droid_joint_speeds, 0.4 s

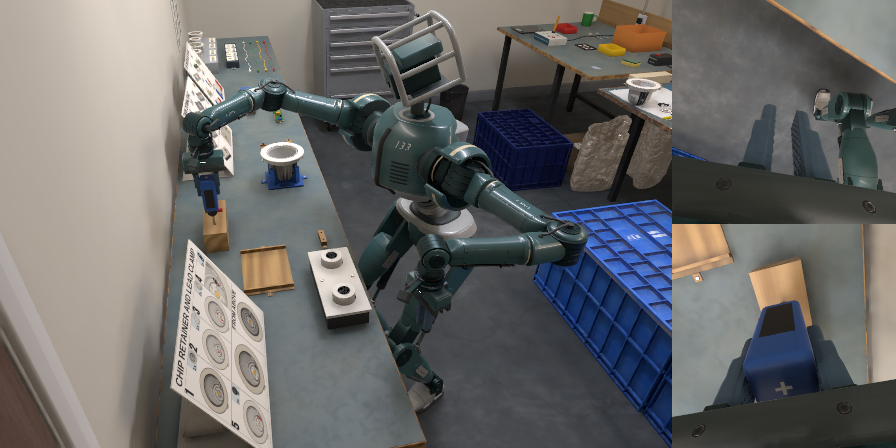R joints 111 32 -111 62 -70 90 -42, 583 -261 192, 0 0 -100, 93 -36 0, 42. L joints 114 95 -113 122 -91 92 24, 318 420 92, -1 0 -100, -6 -100 0, 16. Torso joints 327. Base. Camera 950 1037 971, -44 -70 -57, -85 53 0

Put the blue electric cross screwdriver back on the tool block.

[-0.04, 0.01, -0.01, 0.03, -0.02, -0.05, 0.02, 0.71, 0.00, 0.00, 0.00, 0.00, 0.00, 0.00, 0.00, 0.85, 0.000, 0.000, 0.000, 0.000]
